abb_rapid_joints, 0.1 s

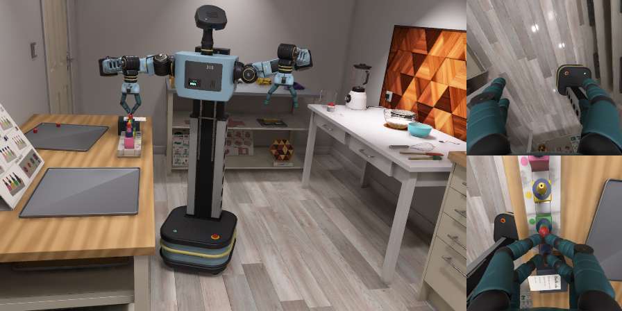R joints 63 75 -53 127 91 -102 124, 375 -286 1013, 0 0 -100, 28 -96 1, 3, tips 19 -10 130, 19 9 130, -19 10 130, -19 -10 130. L joints 1 108 15 106 111 -99 110, 388 419 1123, 0 0 -100, 0 -100 0, 112, tips 19 66 131, 19 -66 131, -19 -66 131, -19 66 131. Torso joints 708. Base. Camera 2159 450 1482, -94 -12 -33, -15 99 7
T_ROB_R: MoveAbsJ [63.0,75.4,-53.5,127.5,90.5,-102.1,123.6], vmax, fine, tool0;
T_ROB_R: g_MoveTo 2.9;
T_ROB_R: Set_thumb [18.5,-10.5,130.4];
T_ROB_R: Set_index [18.6,8.6,130.3];
T_ROB_R: Set_middle [-18.6,10.3,130.3];
T_ROB_R: Set_ring [-18.6,-9.6,130.5];
T_ROB_L: MoveAbsJ [0.6,107.7,14.6,105.8,111.4,-99.1,109.8], vmax, fine, tool0;
T_ROB_L: g_MoveTo 111.7;
T_ROB_L: Set_thumb [18.6,66.1,131.1];
T_ROB_L: Set_index [18.6,-66.1,131.0];
T_ROB_L: Set_middle [-18.6,-66.1,131.0];
T_ROB_L: Set_ring [-18.6,66.1,131.0];
Set_torso [707.8];
Set_base [0.0,0.0,0.0];

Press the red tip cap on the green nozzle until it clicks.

T_ROB_R: g_MoveTo 0.0;
T_ROB_R: Set_thumb [18.5,-2.2,126.7];
T_ROB_R: Set_index [18.6,-4.8,124.1];
T_ROB_R: Set_middle [-18.6,-1.8,124.3];
T_ROB_R: Set_ring [-18.6,2.7,124.6];
